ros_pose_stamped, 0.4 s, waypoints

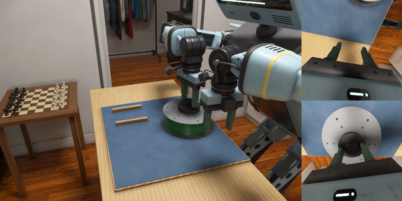R 429 4 117, 0 -1 -100, 25 -97 1, 53. L 431 221 136, 1 1 -100, -100 1 -1, 62. Base. Camera 770 747 543, -22 -86 -46, -97 26 -2
right_pose: {position: {x: 0.4291, y: 0.0036, z: 0.1171}, orientation: {x: 0.992, y: 0.126, z: -0.002, w: 0.003}}
right_gripper: {position: 0.0527}
left_pose: {position: {x: 0.4309, y: 0.2206, z: 0.1361}, orientation: {x: -0.703, y: 0.711, z: -0.001, w: 0.009}}
left_gripper: {position: 0.0616}
base: {forward: 0.0000, left: 0.0000, turn_left: 0.000}

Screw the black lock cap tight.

right_pose: {position: {x: 0.4287, y: 0.0035, z: 0.1166}, orientation: {x: 0.992, y: 0.124, z: -0.002, w: 0.004}}
right_gripper: {position: 0.0297}
left_pose: {position: {x: 0.4303, y: 0.2203, z: 0.1359}, orientation: {x: -0.703, y: 0.711, z: 0.000, w: 0.009}}
base: {forward: -0.0001, left: -0.0004, turn_left: 0.000}
